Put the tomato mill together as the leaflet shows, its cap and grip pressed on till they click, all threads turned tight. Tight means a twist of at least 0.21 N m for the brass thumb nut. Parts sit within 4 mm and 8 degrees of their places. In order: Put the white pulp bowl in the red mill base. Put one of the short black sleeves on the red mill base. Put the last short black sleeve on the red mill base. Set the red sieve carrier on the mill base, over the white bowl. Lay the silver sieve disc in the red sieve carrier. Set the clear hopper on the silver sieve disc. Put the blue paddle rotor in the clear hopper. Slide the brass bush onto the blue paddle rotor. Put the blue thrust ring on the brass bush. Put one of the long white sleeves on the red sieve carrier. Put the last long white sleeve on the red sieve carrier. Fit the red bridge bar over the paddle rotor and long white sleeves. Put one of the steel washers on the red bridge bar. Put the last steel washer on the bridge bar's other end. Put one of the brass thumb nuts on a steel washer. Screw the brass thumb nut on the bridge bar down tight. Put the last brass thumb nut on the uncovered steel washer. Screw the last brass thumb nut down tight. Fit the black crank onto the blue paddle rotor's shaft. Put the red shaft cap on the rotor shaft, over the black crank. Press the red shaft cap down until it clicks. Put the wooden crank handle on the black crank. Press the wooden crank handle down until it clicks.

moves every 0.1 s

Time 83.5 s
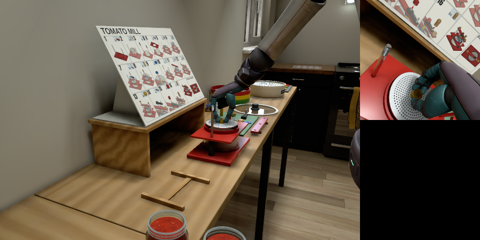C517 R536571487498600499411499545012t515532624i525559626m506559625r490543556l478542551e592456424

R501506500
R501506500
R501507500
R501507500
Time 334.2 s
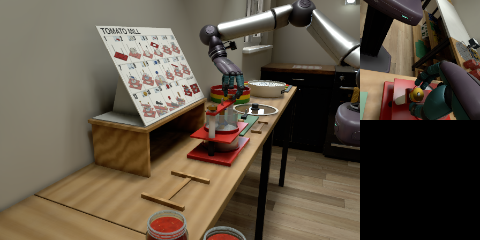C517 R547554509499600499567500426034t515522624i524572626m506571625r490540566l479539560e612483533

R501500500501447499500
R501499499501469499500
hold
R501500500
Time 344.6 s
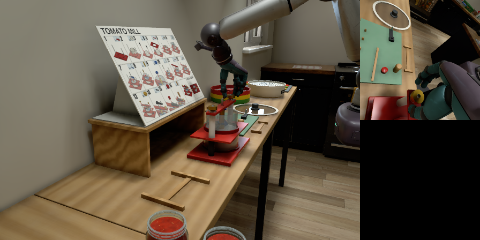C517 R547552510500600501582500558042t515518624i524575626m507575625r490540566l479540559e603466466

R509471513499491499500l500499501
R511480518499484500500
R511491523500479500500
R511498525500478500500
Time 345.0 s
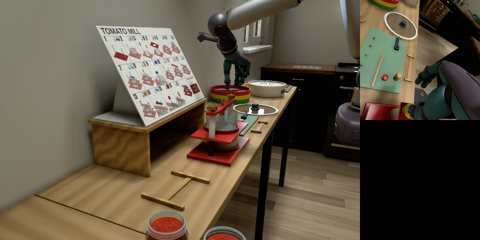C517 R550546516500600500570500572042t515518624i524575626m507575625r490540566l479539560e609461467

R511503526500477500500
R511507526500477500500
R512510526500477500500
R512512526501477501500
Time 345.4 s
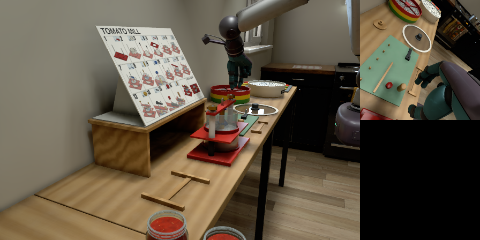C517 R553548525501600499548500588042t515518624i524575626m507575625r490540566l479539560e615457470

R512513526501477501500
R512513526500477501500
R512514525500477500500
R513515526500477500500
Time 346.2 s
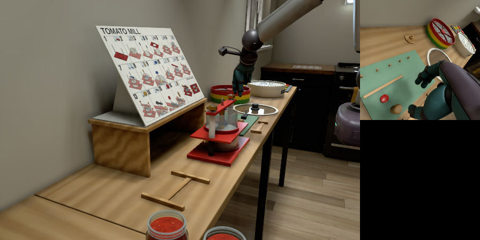C517 R561559542501600499494501600042t515518624i524575626m507575625r490540566l479539560e624453476

R512515525500477501500
R513515525501477501500
R513515525501477501500
R513515525500477500500
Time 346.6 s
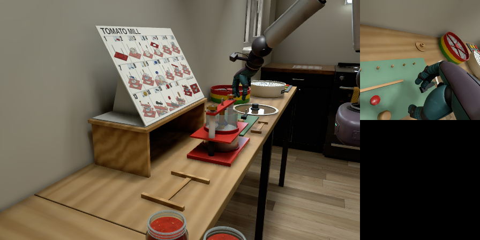C517 R565564551500600500467500594042t515518624i524575626m507575625r490540566l479539560e625453482

R513515526500477500500
R512515526500477500500
R512515525500478501500
R512514523500479501500
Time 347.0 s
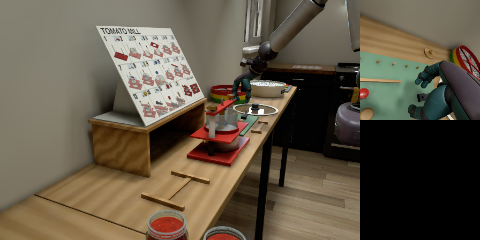C517 R568570559501600500443501582042t515518624i524575626m507575625r490540566l479539560e628453493

R512513522500480501500
R511513522500480500500
R510513522500480500500
R511514522500479501500e545519561
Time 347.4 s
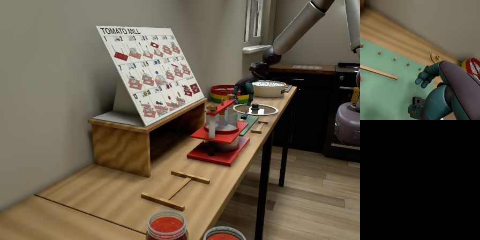C517 R572575567502600500425501566042t515518624i524575626m507575625r490540566l479539560e638456512

R511515522500478501500e551526562
R511515522500478501500e555534562
R510516521500479501500e555539558
R509517520500483501500e545539548
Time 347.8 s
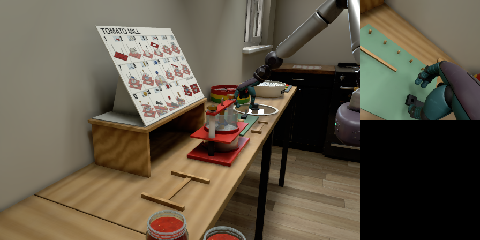C517 R575581574501600500411501545042t515518624i524575626m507575625r490540566l479539560e655466533

R508517517500488501500e532534536
R505512510500493501500e518522521
hold
hold
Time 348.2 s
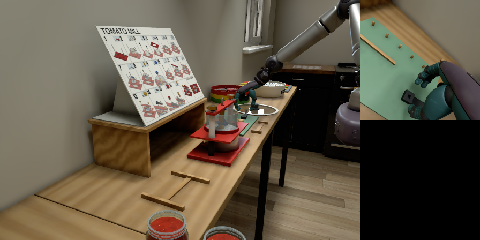C517 R576584578500600500407500538042t515518624i524575626m507575625r490540566l479539560e663475542

hold
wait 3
R500500498
R500500497
hold
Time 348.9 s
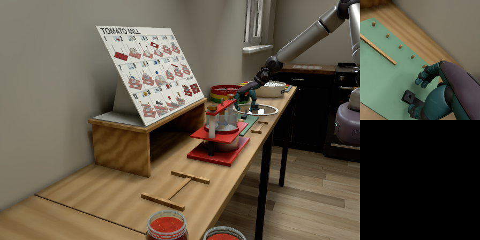C517 R576585577500600500407500538042t515518624i524575626m507575625r490540566l479539560e663475542

hold
hold
R501510500500499500500t500503500i500497500m500498500
R500520501t500504500
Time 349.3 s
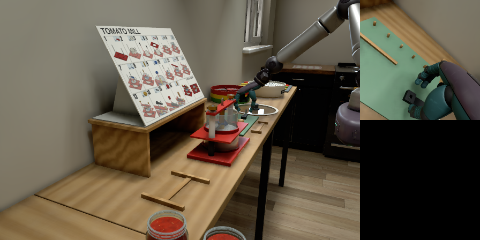C517 R576586577500600500407500537039t515520624i524573626m506574625r490540566l479539560e663475542

R500525501t501513498i499493499m500494499r500501498l500501498
R500522500501499500500t500504500i500497500m500498500r500501500l501500500
R501514499t501513497i499493498m500493498r500500499l501500498
Rt499496501i501502501m500500501r500500501l500500501
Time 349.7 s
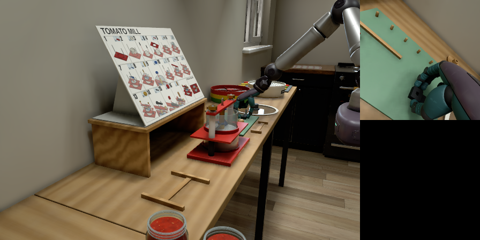C517 R576593578500600500407500536023t516530623i523567624m506568624r490540565l479539559e660479546

Ri500503501
Rt499492501i501504501l500500501
Rt500496500
Rt500499500
Rt500505500i500494500m500494500
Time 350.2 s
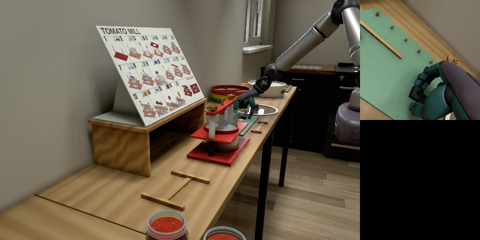C517 R576594578500600500407500536033t515522624i524571626m506570626r490541566l479539560e660479546

hold
Rt500505500i500494500m500494500
Rt500504500i500493500m500494500
Rt500501500i500494500m500499500
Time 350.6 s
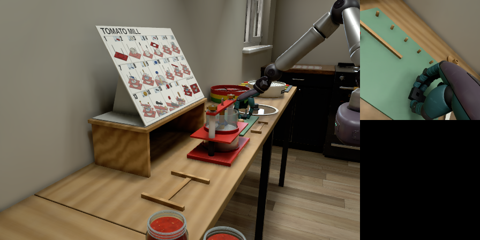C517 R576594578500600500407500536022t515527624i524564626m507564626r490541566l479539560e660479546

Ri500498499m500498499
Rt501508498i499497498m500496498l500500499
Rt502515496i499495498m499493497r500500497l500500497
Rt502519495i498492498m499492497l501500497
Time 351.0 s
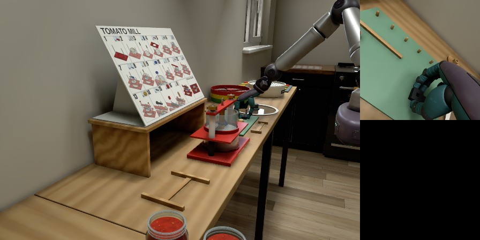C517 R576594578500600500407500536020t515528624i524562625m507563625r490541565l478539558e660479546

Rr500500497
R499491496i498491497m500491497r500500497l501501498
R496477490l501501498
R491464479r500500497l500500498
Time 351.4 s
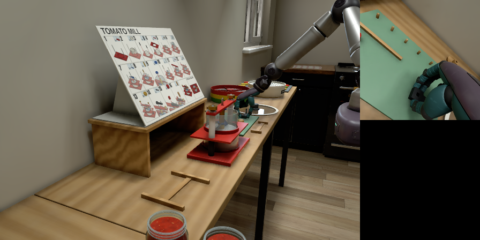C517 R576591577500600500407500536019t515529624i523562625m506562626r490540561l479540555e660477544

R486458467500501500500t501517495r500500497l500500498
R482459456
R480461451500502500500r500501497l500501498
R479463449
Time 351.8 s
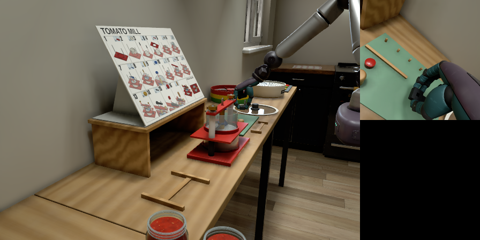C517 R570577564500600500407500537019t515528624i523562625m507562626r490541558l479540553e655465531

R478463448500502500500
R478464448r499501499l500501499
R478464448500502500500
R479465448
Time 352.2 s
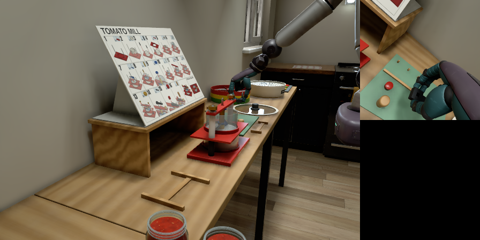C517 R562565546500600501408500539019t515528624i523562625m507562626r490542556l478541551e650454514

R479465448500502500500
R478465448
R478466448499502500500
R478468447e503493469
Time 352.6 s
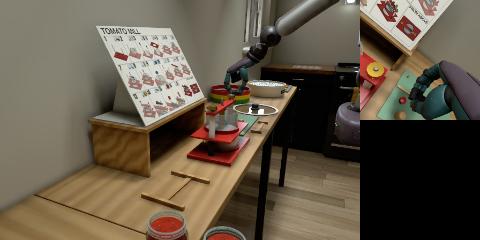C517 R554553529500600501409500541019t515528624i523562625m507562626r490542556l478542551e648449497

R478470446e502495475
R477474445500501500500e499497481
R476480443500502500500e494499487
R476486442e489501493
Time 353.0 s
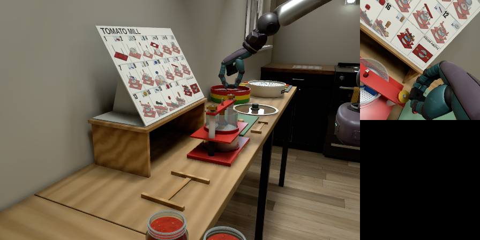C517 R546544510501600500410500543019t515528624i523562625m507562626r490542556l478542551e648448490

R476492442500502501500e483502498
R478498447
R482506457
R489509470499501500500
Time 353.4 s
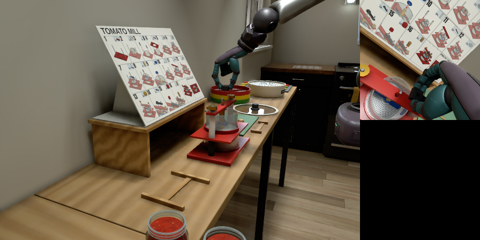C517 R538543491500600501410500544019t515528624i523562625m507562626r490542556l478542551e641449489

R495506484
R499502494t501517495i500492498r500501499
hold
hold
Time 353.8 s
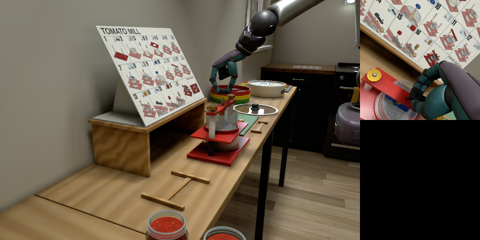C517 R536545487500600500411500545019t515529624i524562626m507563626r490542556l478542551e638449490

hold
hold
R502499502
R503499503
hold
